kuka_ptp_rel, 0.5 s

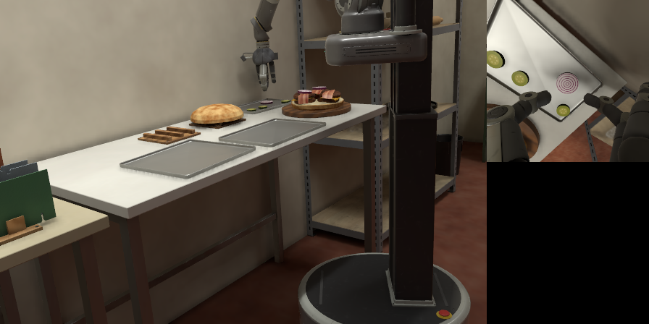R joints 48 67 -17 59 1 68 3, 453 -595 927, 0 1 -100, 5 -100 -1, 56, tips 0 -41 164, 30 125 157, 0 38 166, -30 125 157. Torso joints 884. Base. Camera 135 1706 1252, 18 -94 -28, -98 -17 -8

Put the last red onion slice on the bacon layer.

PTP_REL {A1 0.70, A2 5.59, A3 0.81, A4 -2.83, A5 1.74, A6 -3.74, A7 1.28}
GRIP(56.0)
